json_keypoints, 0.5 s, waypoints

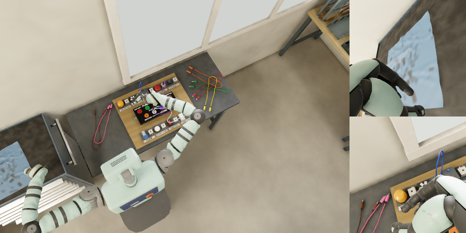R 507 -223 1098, 9 85 -52, 70 -43 -57, 11, tips 13 23 104, 13 56 105, 5 37 63. L 360 499 1062, -16 20 -97, -77 -64 0, 10, tips 13 -24 104, 13 -56 105, 5 -36 62. Base. Camera -149 -45 2694, 26 -22 -94, -48 -88 7
{"right": {"points": [496.2, -325.4, 1160.6, 496.5, -217.0, 1107.0, 518.0, -230.0, 1089.5], "thumb": [12.8, 22.8, 104.2], "index": [12.6, 55.5, 105.3], "middle": [5.2, 36.7, 62.8]}, "left": {"points": [379.8, 475.1, 1178.0, 349.0, 489.5, 1061.9, 372.0, 508.7, 1062.1], "thumb": [13.2, -23.6, 104.0], "index": [12.6, -56.0, 105.1], "middle": [5.5, -36.2, 62.5]}, "base": [0.0, 0.0, 0.000]}

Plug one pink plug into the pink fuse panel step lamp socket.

{"right": {"points": [549.7, -170.8, 1146.9, 614.2, -102.6, 1223.2, 623.2, -89.1, 1197.4], "thumb": [12.7, 22.5, 104.2], "index": [12.9, 55.8, 105.8], "middle": [5.1, 36.7, 63.1]}, "left": {"points": [379.8, 475.7, 1177.6, 349.0, 490.1, 1061.6, 372.0, 509.2, 1061.7], "thumb": [13.1, -23.4, 104.0], "index": [12.5, -55.7, 105.1], "middle": [5.5, -36.2, 62.7]}, "base": [0.0, -0.1, 0.000]}
